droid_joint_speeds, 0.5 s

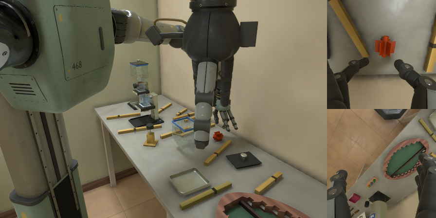R joints 143 33 -124 118 -69 38 79, 453 -172 1302, 0 0 -100, 0 100 0, 126, tips 0 -75 145, 23 74 147, 0 74 147, -23 74 147. L joints 75 64 -121 51 -48 21 36, 451 661 889, 1 -2 -100, -62 78 -2, 46, tips 0 33 145, 23 -101 131, 0 -31 147, -23 -102 129. Torso joints 908. Base. Camera 482 -500 1441, -27 89 -38, 96 28 -4

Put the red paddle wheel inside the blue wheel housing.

[0.00, -0.01, 0.00, -0.01, 0.00, 0.00, 0.00, 0.00, 0.000, 0.000, 0.000, 0.000, 0.000, 0.000, 0.000, 0.000, 0.000, 0.000, 0.000, 0.000, -0.09, -0.04, 0.01, -0.07, 0.07, 0.02, 0.01, 0.64, 0.000, 0.000, 0.000, 0.000, 0.000, 0.000, 0.000, 0.000, 0.000, 0.000, 0.000, 0.000, 0.000, 0.000, 0.000, 0.000]
